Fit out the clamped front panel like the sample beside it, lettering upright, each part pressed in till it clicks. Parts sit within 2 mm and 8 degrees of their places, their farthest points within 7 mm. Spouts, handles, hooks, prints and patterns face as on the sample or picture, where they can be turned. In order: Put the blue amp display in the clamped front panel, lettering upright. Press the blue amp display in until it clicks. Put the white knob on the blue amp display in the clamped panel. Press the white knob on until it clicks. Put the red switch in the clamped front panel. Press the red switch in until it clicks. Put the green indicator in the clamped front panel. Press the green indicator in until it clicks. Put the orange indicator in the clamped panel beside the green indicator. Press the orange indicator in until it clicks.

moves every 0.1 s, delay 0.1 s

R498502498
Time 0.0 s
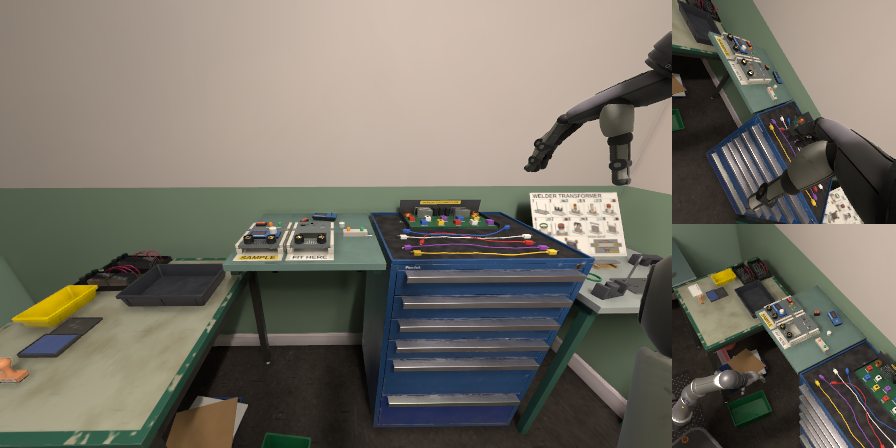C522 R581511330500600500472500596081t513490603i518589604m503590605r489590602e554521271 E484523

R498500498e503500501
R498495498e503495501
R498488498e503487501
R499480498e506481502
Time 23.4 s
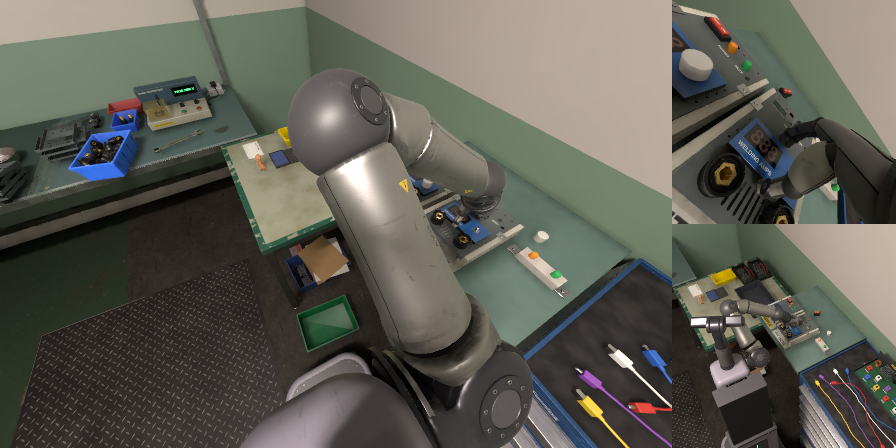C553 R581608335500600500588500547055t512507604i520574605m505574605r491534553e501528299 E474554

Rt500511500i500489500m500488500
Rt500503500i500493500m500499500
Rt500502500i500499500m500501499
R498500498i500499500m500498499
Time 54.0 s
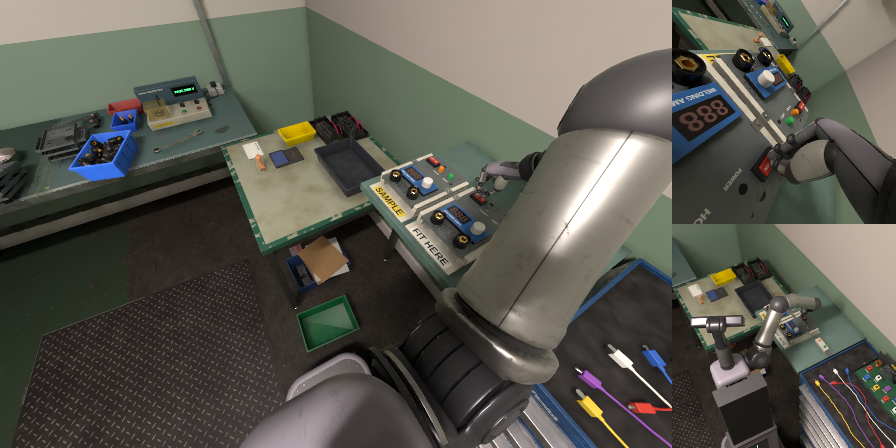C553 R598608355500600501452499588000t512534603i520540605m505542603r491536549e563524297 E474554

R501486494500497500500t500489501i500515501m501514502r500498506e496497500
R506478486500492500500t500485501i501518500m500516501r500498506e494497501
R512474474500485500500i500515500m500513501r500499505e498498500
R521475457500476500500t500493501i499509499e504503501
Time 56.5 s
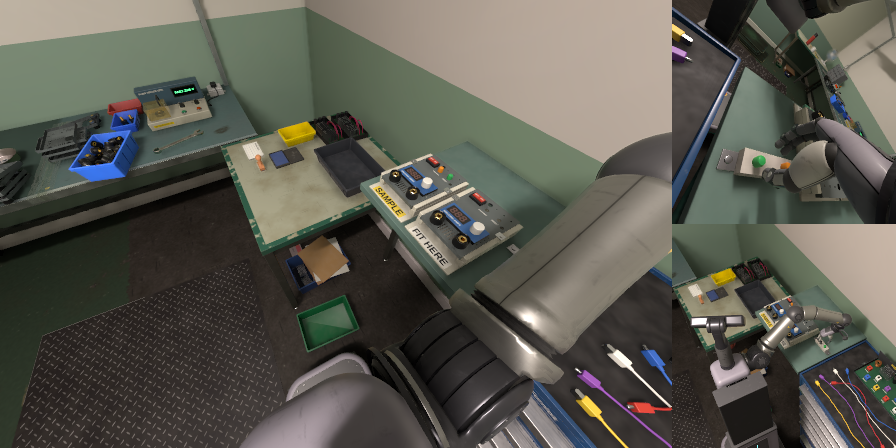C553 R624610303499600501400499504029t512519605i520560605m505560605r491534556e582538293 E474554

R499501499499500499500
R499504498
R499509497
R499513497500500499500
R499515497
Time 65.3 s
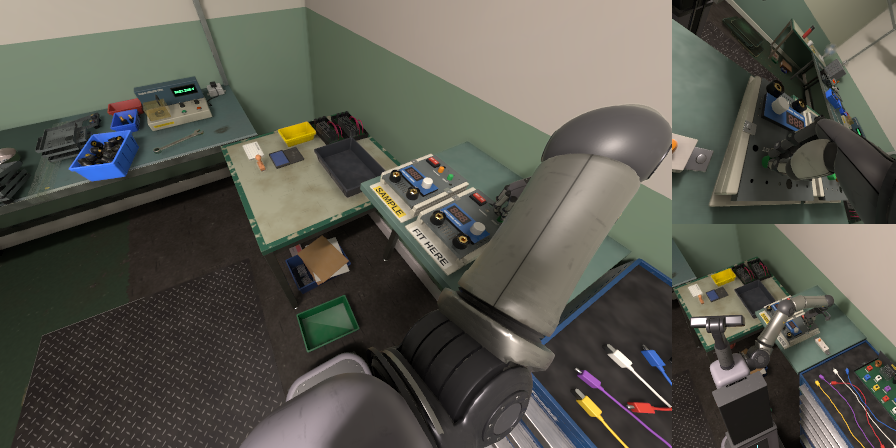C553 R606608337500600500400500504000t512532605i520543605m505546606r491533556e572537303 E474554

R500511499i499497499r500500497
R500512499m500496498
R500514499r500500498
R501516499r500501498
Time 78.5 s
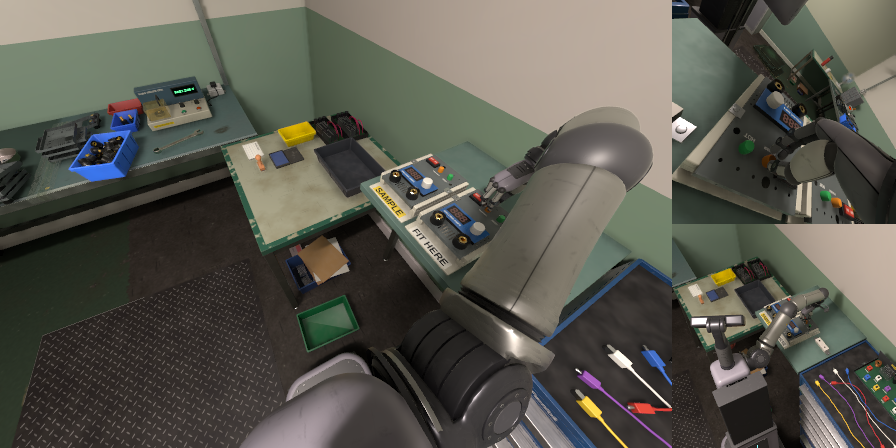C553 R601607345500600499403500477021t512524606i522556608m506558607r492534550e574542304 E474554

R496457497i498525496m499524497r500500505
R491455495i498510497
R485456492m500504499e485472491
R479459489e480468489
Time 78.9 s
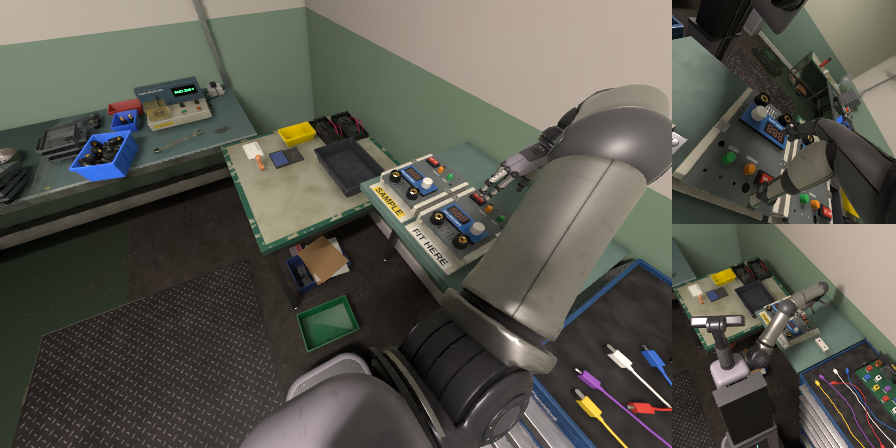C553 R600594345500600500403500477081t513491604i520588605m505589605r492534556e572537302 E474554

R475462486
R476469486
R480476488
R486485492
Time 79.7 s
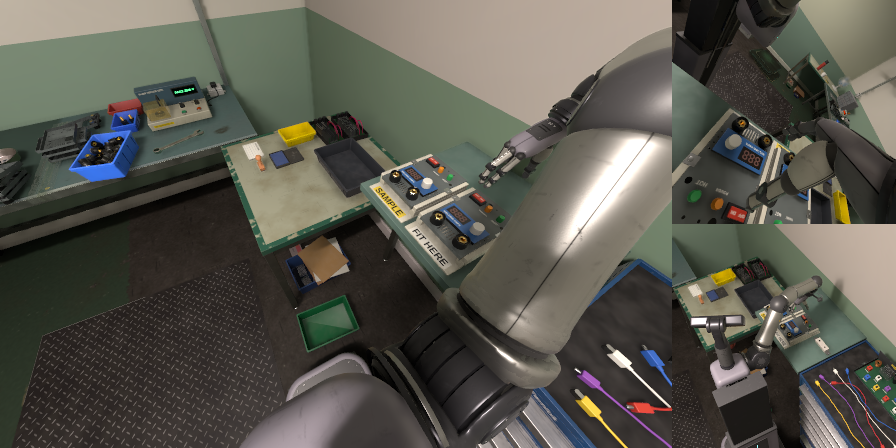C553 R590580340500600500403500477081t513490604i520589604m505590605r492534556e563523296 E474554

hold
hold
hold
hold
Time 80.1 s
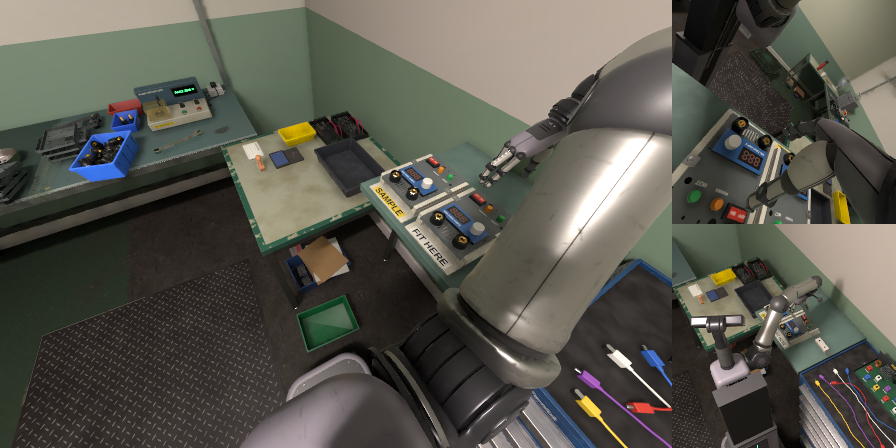C553 R590580340500600500403500477081t513490604i520589604m505590605r492534556e563523296 E474554

hold
hold
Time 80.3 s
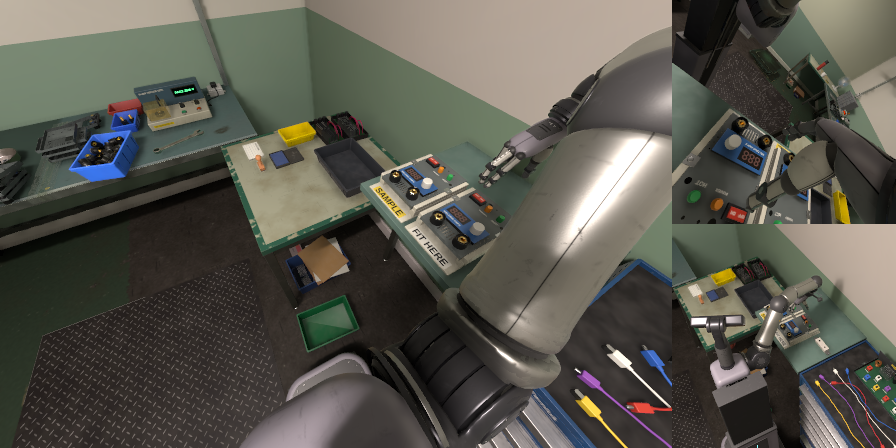C553 R590580340500600500403500477081t513490604i520589604m505590605r492534556e563523296 E474554

hold
hold
hold
hold
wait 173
done
